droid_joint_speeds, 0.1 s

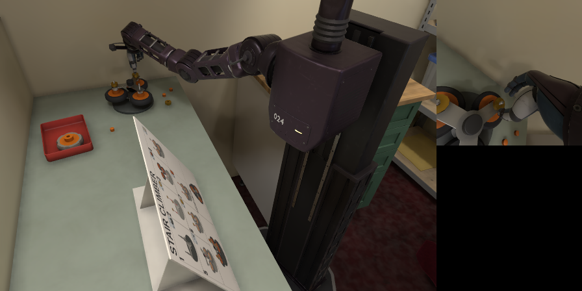R joints 7 59 59 51 -5 -79 42, 167 -779 132, 0 0 -100, -36 -93 0, 33, tips 12 17 104, 20 62 105, 5 62 105, -8 34 54, -17 32 49. Torso joints 707. Base. Camera 629 372 746, -47 -60 -65, -80 61 2

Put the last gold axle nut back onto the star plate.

[0.02, 0.01, -0.01, -0.02, 0.00, 0.00, 0.00, 0.59, 0.000, 0.000, 0.000, 0.000, 0.000, 0.000, 0.000, 0.000, 0.000, -0.001, 0.000, 0.009, 0.000, 0.000, 0.000, 0.000, 0.000, 0.000, 0.00]
